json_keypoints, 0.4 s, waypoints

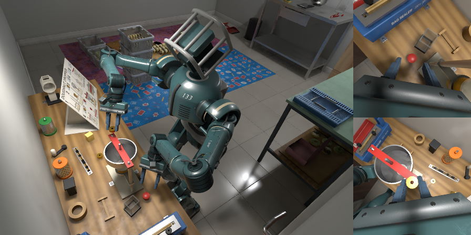R 433 -55 1051, 34 37 -87, 74 -67 0, 29. L 377 180 876, 40 31 -86, 61 -79 0, 56. Base. Camera 630 653 1790, -45 -58 -68, -83 55 8
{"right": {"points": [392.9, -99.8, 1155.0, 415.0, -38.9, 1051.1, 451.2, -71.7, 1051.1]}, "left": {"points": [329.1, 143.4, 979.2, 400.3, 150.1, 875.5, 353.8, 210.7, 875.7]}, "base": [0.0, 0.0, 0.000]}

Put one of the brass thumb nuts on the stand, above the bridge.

{"right": {"points": [400.0, -93.2, 1152.9, 432.9, -41.8, 1049.1, 447.7, -55.3, 1049.0]}, "left": {"points": [328.9, 143.7, 979.3, 399.9, 150.3, 875.5, 353.6, 211.0, 875.8]}, "base": [-0.7, 0.0, 0.000]}
